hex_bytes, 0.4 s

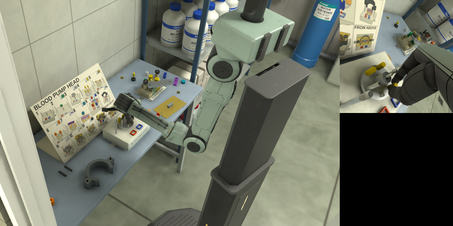R -74 1156 1182, 15 99 4, 11 -5 99, 0, tips 19 43 148, 22 68 150, 8 54 76, -14 52 68. Base. Camera 1257, 7 68 73, 100 -10 0

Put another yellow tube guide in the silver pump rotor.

7FE7F9850800800800FF480D8A9795829751784800800800800800800800800800
